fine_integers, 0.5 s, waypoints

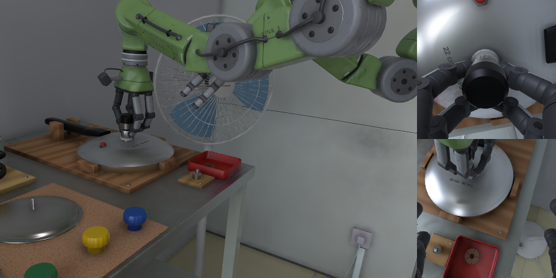R 464 -17 163, 60 22 -77, 35 -94 0, 126, tips 18 -74 146, 18 74 146, -18 74 146, -18 -74 146. L 589 61 65, 0 0 -100, 96 -28 0, 20, tips 18 17 146, 18 -19 146, -18 -5 142, -18 6 142. Base. Camera 38 738 321, 44 -85 -30, -88 -48 8
46361,-1696,16333,-28014,-4999,-10164,12610,1842,-7414,14648,1842,7368,14641,-1842,7404,14634,-1842,-7395,14635,58949,6092,6526,25114,18837,41,2002,1813,1708,14648,1842,-1895,14630,-1842,-492,14228,-1842,597,14237,0,0,0

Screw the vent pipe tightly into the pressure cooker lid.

46332,-1673,16348,-28014,-4998,-10174,12610,1842,-7384,14581,1842,7406,14627,-1842,7430,14625,-1842,-7385,14643,57692,7575,6552,31269,2614,-6,470,1813,-118,13845,1742,696,13532,-1842,710,13623,-1842,-508,13636,7,-4,0
